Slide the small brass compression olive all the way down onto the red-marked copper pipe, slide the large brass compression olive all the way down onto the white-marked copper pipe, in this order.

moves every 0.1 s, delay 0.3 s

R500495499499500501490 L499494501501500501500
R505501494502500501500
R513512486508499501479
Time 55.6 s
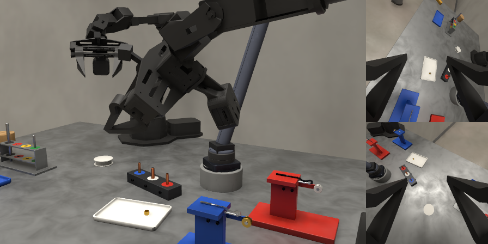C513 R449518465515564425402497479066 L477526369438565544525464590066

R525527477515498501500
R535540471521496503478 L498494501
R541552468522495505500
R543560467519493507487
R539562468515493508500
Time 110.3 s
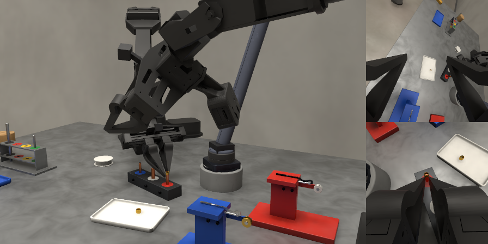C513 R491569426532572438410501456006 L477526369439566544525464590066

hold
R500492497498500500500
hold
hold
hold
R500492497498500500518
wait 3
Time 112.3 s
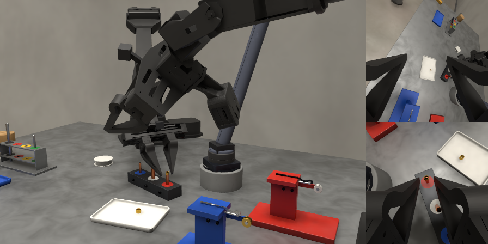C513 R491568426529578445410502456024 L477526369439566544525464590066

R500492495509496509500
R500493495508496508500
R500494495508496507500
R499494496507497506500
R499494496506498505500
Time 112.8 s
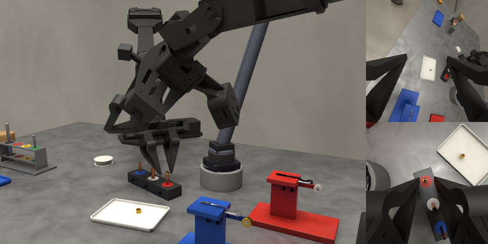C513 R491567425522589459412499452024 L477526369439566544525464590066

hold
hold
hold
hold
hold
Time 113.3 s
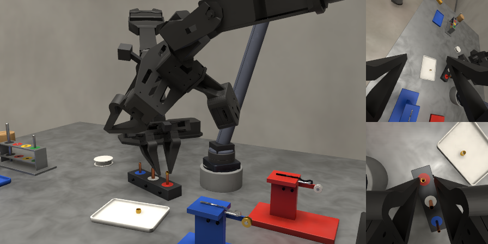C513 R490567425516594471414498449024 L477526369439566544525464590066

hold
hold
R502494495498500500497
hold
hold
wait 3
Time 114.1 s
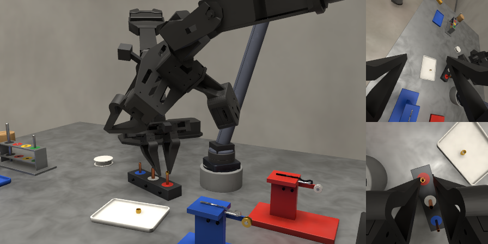C513 R490568425515595471414498448021 L477526369439566544525464590066

R500491497
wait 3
R501491497498500500507
hold
hold
R501491496
hold
R501491496
hold
hold
R500486495495499498500
R500481495493499496500
R501480495492499495500
R501479496492500495500
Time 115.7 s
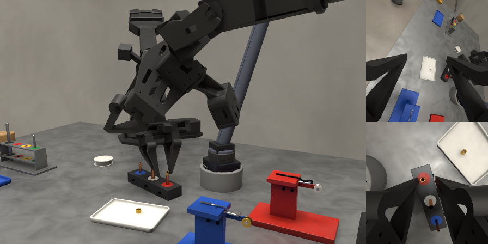C513 R490568426515595472414498448028 L477526369439566544525464590066

R502481497494500496500
R503484498495500496500
R502484498495500497500
R502484498
hold
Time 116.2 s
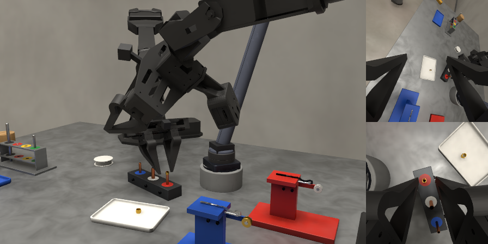C513 R491567425520593468415500447028 L477526369439566544525464590066

hold
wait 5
R501490497497500500493
R501494498498499500488
R502497498
R502498499
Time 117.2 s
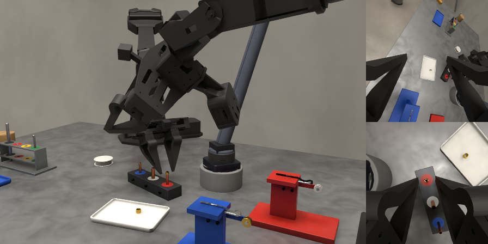C513 R491567426522592468415501447028 L477526369439566544525464590066

hold
R502498499
hold
hold
hold
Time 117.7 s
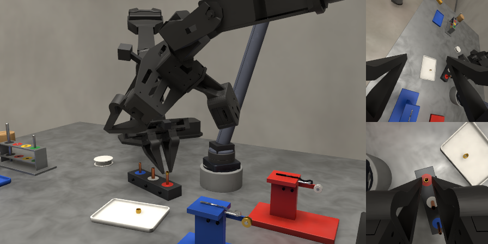C513 R491567426522592467416501446016 L477526369439566544525464590066

hold
hold
R502497498
R502498499
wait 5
R503496498
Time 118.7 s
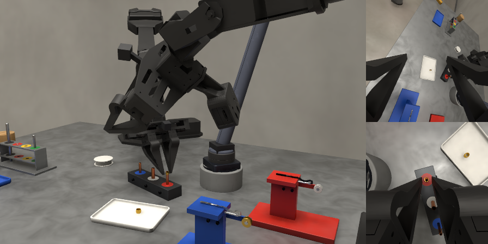C513 R491567426522592467416501446016 L477526369439566544525464590066

R504496498499500499500
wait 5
R502495497499499500484
hold
R502495497
hold
hold
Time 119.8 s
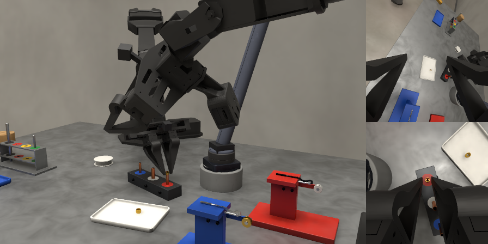C513 R492568426522592468416501446010 L477526369439566544525464590066

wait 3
R501491496495499498500
R499487496492499497500
R499487496489500495500
R499487496488501495500
R499488496488501494500
R499488496489501494500
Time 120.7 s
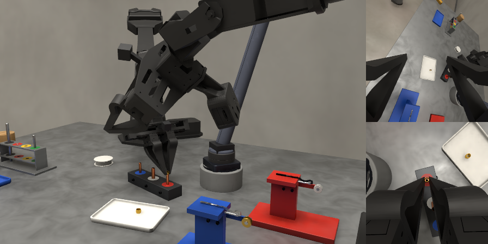C513 R492568426524591466417501445007 L477526369439566544525464590066

R499488496489501494500
R499489497489502494500
R499489497490502494500
R499490497491502495500
R499494498495502496500
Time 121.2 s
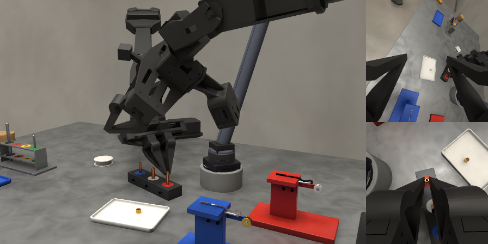C513 R492568426531584456417501444007 L477526369439566544525464590066

R500498498
R500498499
R500498499499501500500
hold
hold
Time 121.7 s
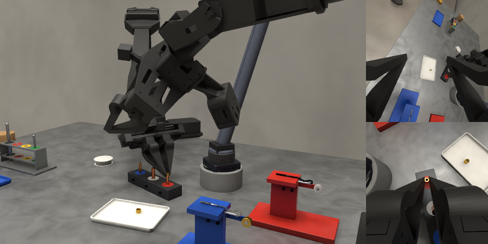C513 R492569426534580450417501444007 L477526369439566544525464590066

hold
R500498497500500501500
R501499495501500502500
R502501495503501503500
R502502495504501503500
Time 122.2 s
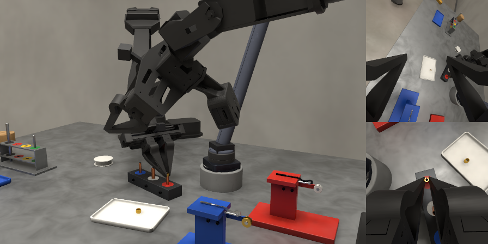C513 R492569426534580450416501445007 L477526369439566544525464590066

R501504495503501503500
R501506496
R501504496
R501501496
hold
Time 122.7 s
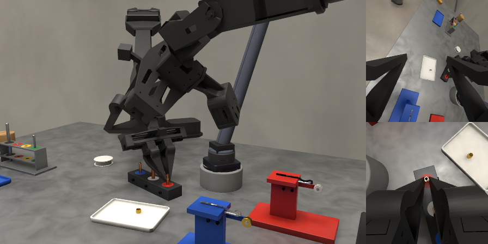C513 R492572426530584454415502447007 L477526369439566544525464590066

hold
hold
R500492496498500500500
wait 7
R500492496498500500511
hold
hold
hold
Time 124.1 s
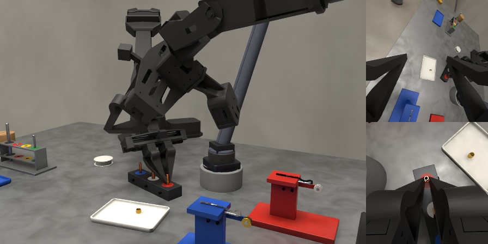C513 R492573425530584454415501447007 L477526369439566544525464590066

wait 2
R502473496497500500500
R502457495496500500500
R495451486501501501500
R487455475506503503503
R475466467512507505500
